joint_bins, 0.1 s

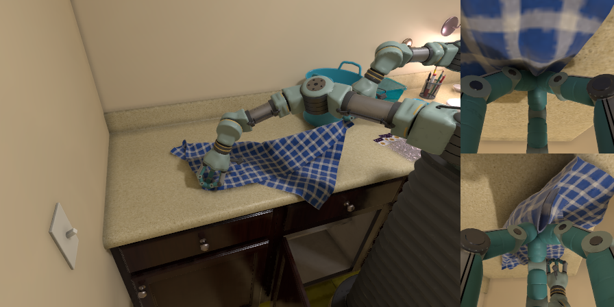R joints 97 0 -89 87 -107 79 101, 460 185 189, 4 40 -91, -81 54 20, 0, tips 0 -9 144, 6 6 144, -4 2 143. L joints 90 24 117 61 -96 -52 -29, 425 728 12, -3 37 -93, -82 -54 -19, 0, tips 0 8 141, 7 -4 142, -6 -3 142. Torso joints 444. Camera -286 857 674, 77 -23 -59, -28 -96 1

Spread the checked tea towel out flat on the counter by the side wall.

128 128 128 128 128 128 128 20 128 128 128 128 128 128 128 128 128 129 127 128 129 128 128 128 0 128 127 128 128 128 128 129 128 128 128
